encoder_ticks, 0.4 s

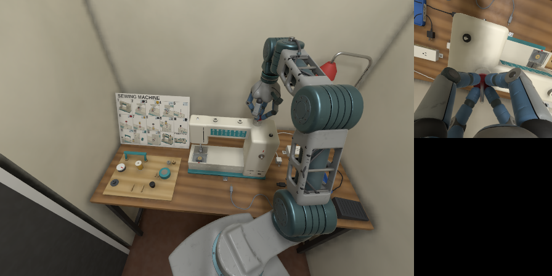R joints 92 -69 19 77 1 84 -52, 431 -322 1056, 0 0 -100, 88 48 0, 18, tips 0 -20 156, 18 0 156, 0 17 155, -19 0 156. Torso joints 561. Base. Head -26 47. Camera 11 128 1532, 61 -30 -74, -44 -90 0
3090,1260,2259,2926,2060,3007,1457,18,0,-20,156,18,0,156,0,17,155,-19,0,156,561,0,0,2048,1752,2586

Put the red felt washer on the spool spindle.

3102,1248,2266,2959,2056,2965,1462,18,0,-22,156,19,0,156,0,18,155,-19,0,155,561,0,0,2048,1752,2586
